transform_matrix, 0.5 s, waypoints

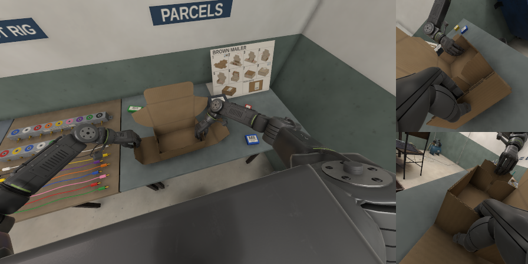R 449 -131 19, -26 7 -96, -10 99 10, 0, tips 12 33 104, 18 43 105, 3 43 104, -10 41 102, -23 39 91. L 452 189 97, 1 -6 -100, -15 99 -7, 0, tips 12 -31 103, 15 -41 103, 3 -43 104, -11 -43 102, -24 -43 92. Base. Head -16 58. Camera 118 -16 661, 50 -14 -85, -27 -96 0
right matrix: -0.960 -0.105 -0.260 0.449 -0.128 0.989 0.073 -0.131 0.250 0.103 -0.963 0.019; gripper: 0.000; thumb: 0.012 0.033 0.104; index: 0.018 0.043 0.105; middle: 0.003 0.043 0.104; ring: -0.010 0.041 0.102; little: -0.023 0.039 0.091
left matrix: -0.989 -0.147 0.013 0.452 -0.148 0.987 -0.064 0.189 -0.003 -0.065 -0.998 0.097; gripper: 0.000; thumb: 0.012 -0.031 0.103; index: 0.015 -0.041 0.103; middle: 0.003 -0.043 0.104; ring: -0.011 -0.043 0.102; little: -0.024 -0.043 0.092
base: 0.000 0.000 0.000
head: -0.273 1.020

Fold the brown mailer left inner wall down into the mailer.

right matrix: -0.955 -0.105 -0.279 0.448 -0.129 0.989 0.072 -0.131 0.269 0.105 -0.958 0.015; thumb: 0.011 0.062 0.088; index: 0.015 0.018 0.091; middle: 0.003 0.041 0.103; ring: -0.009 0.036 0.099
left matrix: -0.986 -0.162 0.039 0.461 -0.153 0.974 0.170 0.087 -0.066 0.161 -0.985 0.142; thumb: 0.015 -0.055 0.092; index: 0.017 -0.034 0.101; middle: 0.004 -0.040 0.103; ring: -0.009 -0.037 0.099; little: -0.024 -0.040 0.091
